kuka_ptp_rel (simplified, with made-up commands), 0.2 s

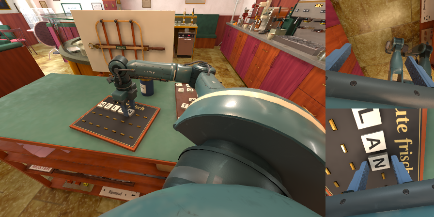R joints 73 63 -69 101 -96 97 22, 455 -338 36, 0 0 -100, 25 -97 0, 46. L joints 4 111 16 124 119 -94 37, 310 349 191, 0 0 -100, 0 -100 0, 110. Torso joints 265. Base. Head -55 40. Camera 78 -70 412, 44 -63 -64, -82 -57 0

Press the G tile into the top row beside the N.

R: PTP_REL {A1 1.14, A2 0.52, A3 0.77, A4 0.05, A5 0.96, A6 1.62, A7 -0.17}
L: PTP_REL {A1 -0.09, A2 0.08, A3 0.06, A4 0.00, A5 0.03, A6 0.06, A7 0.02}
